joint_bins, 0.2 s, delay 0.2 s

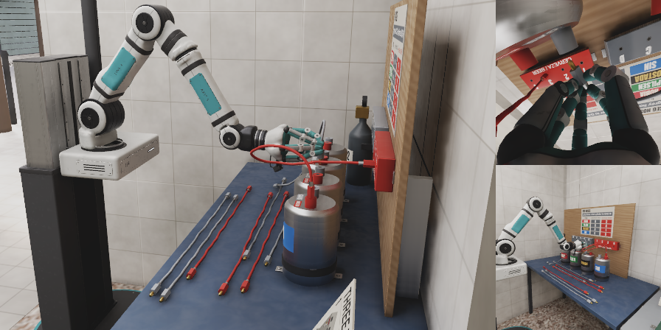R joints 6 29 118 -2 -55 -13, 767 -66 285, 100 -7 -5, 7 24 97, 11, tips 0 -10 150, 26 -10 146, 16 14 147, 2 8 150, 0 0 147. Torso joints 605. Base. Camera 868 -1380 635, -21 93 -29, 97 23 0

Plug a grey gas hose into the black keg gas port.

128 128 128 128 128 128 59 128 128 128 128 128 128 128 128 128 128 128 128 128 128 128 128 128 128 128
